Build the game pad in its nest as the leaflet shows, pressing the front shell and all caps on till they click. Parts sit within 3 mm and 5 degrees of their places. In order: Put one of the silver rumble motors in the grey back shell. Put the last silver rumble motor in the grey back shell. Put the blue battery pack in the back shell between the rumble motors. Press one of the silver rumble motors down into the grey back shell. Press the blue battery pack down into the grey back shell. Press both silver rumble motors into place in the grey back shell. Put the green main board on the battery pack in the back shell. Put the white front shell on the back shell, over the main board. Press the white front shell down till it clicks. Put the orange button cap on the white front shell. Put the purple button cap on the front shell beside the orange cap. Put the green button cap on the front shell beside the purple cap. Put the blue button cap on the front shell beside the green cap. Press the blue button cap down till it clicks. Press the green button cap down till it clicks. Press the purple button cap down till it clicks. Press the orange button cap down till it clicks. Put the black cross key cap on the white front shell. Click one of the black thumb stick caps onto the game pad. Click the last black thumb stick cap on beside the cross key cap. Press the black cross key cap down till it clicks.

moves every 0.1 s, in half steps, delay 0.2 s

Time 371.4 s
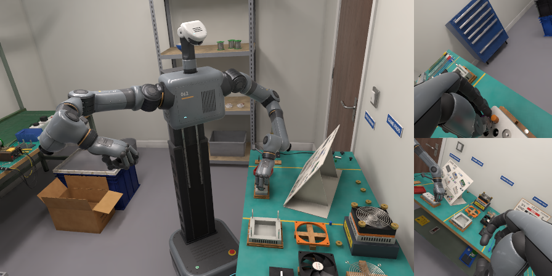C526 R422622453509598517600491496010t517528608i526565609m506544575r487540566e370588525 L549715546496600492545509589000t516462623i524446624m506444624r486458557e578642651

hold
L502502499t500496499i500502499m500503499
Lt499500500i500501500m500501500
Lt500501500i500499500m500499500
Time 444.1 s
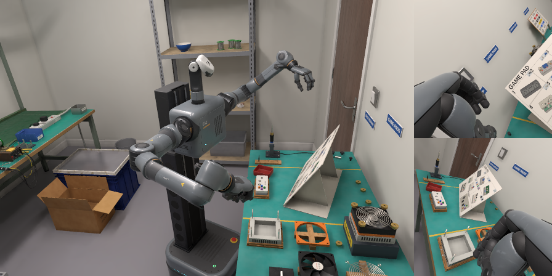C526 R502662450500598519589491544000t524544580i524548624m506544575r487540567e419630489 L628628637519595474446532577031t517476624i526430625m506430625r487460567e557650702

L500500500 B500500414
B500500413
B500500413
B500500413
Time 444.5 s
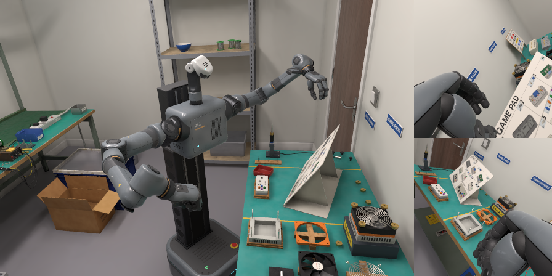C526 R461662446505598519598491520000t524544580i524548624m506544575r487540567e390630505 L629628596512595470467532589031t517476624i526430625m506430625r487460567e577650677

B500500414
B500500415
B500500417
B500500420
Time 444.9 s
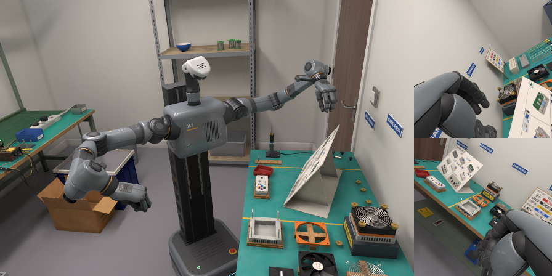C526 R420662454509598517599491495000t524544580i524548624m506544575r487540567e366630529 L620628556504595468490532594031t517476624i526430625m506430625r487460567e591650647

B500500423
L501500502 B500500426
B500500430
B500500434
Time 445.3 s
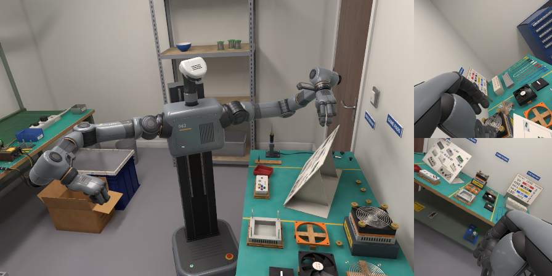C526 R385662469513598514595491472000t524544580i524548624m506544575r487540567e350630554 L604628522497595468513532594031t517476624i526430625m506430625r487460567e596650618

R502500499 B500500439
L501500502 B500500444
B500500450
B500500456
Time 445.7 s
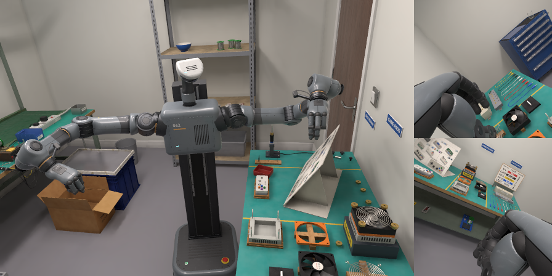C526 R359662488516598511588491454000t524544580i524548624m506544575r487540567e342631577 L584628497491595469531532590031t517476624i526430625m506430625r487460567e596650595

B500500462
R502500499 L501500502 B500500468
B500500474
L503500501 B500500480
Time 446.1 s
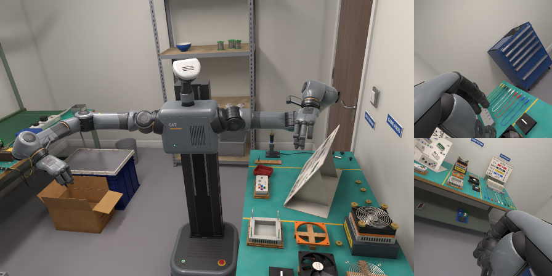C526 R345662503517598509582491443000t524544580i524548624m506544575r487540567e339631592 L569628484487595471542532585031t517476624i526430625m506430625r487460567e593650580

B500500486
R502498499 L503500501 B500500493
B495500498
R502500499 B483500501
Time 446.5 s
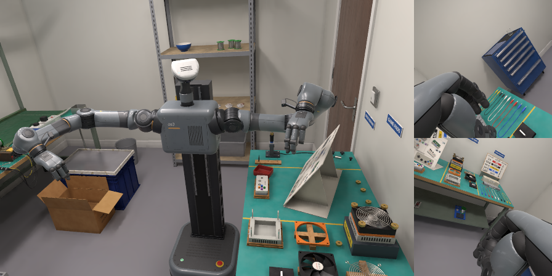C526 R339662510517598508578491438000t524544580i524548624m506544575r487540567e338631598 L562628479485595471546532583031t517476624i526430625m506430625r487460567e591650574

B467500501
B454500500
B447500499
B447500499
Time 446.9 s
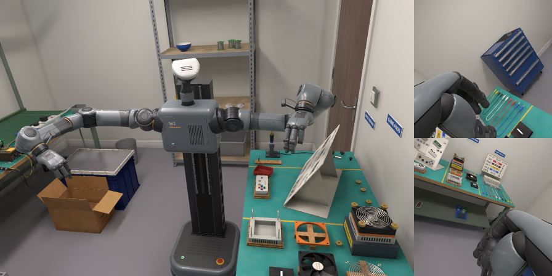C526 R341663517517598509578492438000t524544580i524548624m506544575r487540567e341631610 L564629486485595472546532583031t517476624i526430625m506430625r487460567e594650586

B455500499
B468500499
B484500500
B496500505
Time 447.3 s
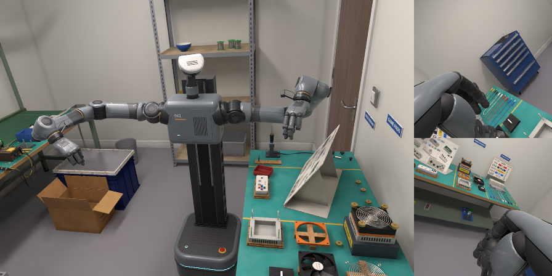C526 R346661542517598508578491438000t524544580i524548624m506544575r487540567e345631629 L569628510485594471546533582031t517476624i526430625m506430625r487460567e598650605

B502500516
B501500531
R504498500 L504500503500498500500 B500500546
L508498510 B500500557
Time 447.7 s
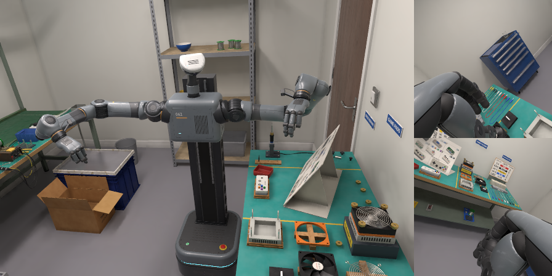C526 R348662538517598509580491440000t524544580i524548624m506544575r487540567e346631625 L572628512486595471544532584031t517476624i526430625m506430625r487460567e600650610

R505496502 B500500565
B500500571
R500502496 B500500575
R500500500500498500500 L500500500 B500500577
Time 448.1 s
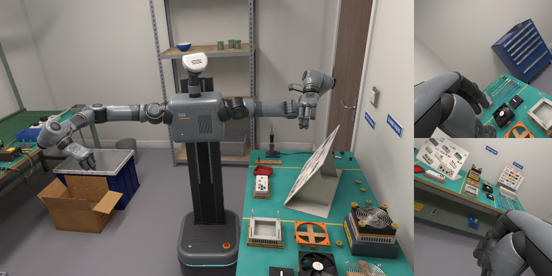C526 R369662518515598511589491455000t524544580i524548624m506544575r487540567e351631601 L593628532491595469529532590031t517476624i526430625m506430625r487460567e603650634

R501498502 L502500504 B500500576
R501498502500500500500 B500500573
B500500567
B500500558
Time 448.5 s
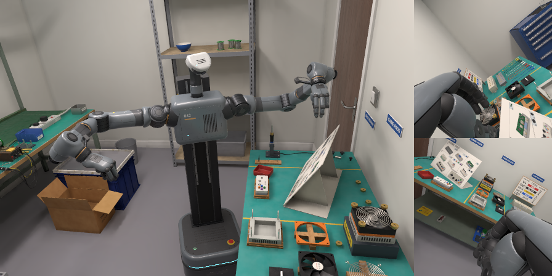C526 R399662497512598515597491477000t524544580i524548624m506544575r487540567e364631573 L615628561498595468508532594031t517476624i526430625m506430625r487460567e602650663

B500500548
R496500502 L499498498 B500500536
L498498496 B500500522
R496500500 B500500508
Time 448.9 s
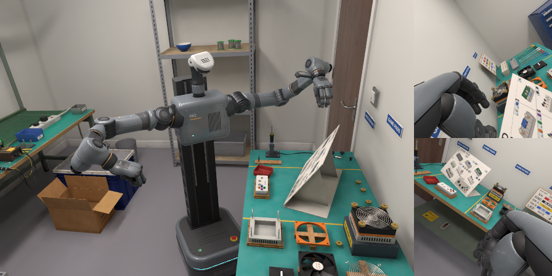C526 R426662486509598517599491494000t524544580i524548624m506544575r487540567e375631558 L627628587504595468491532594031t517476624i526430625m506430625r487460567e597650682

L496500497
hold
R498500501 L499500498
hold
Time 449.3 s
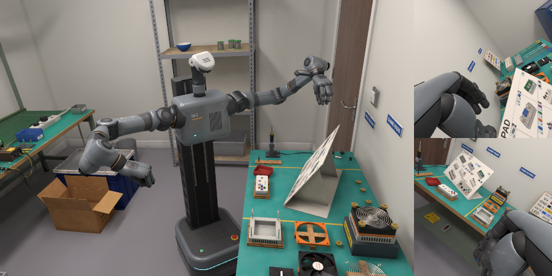C526 R428662485509598517600491495000t524544580i524548624m506544575r487540567e376631556 L628628588505595468490532594031t517476624i526430625m506430625r487460567e596650683

hold
hold
hold
L509516509502498499500
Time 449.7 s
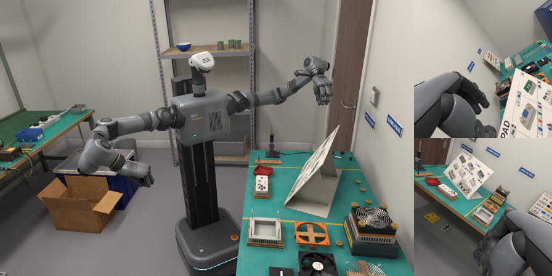C526 R427662485509598517600491495000t524544580i524548624m506544575r487540567e376631557 L628628588505595468490532594031t517476624i526430625m506430625r487460567e596650683

L523536521503498501500
L535556535504496500500
L544568547506496499500
L548572558505496497500
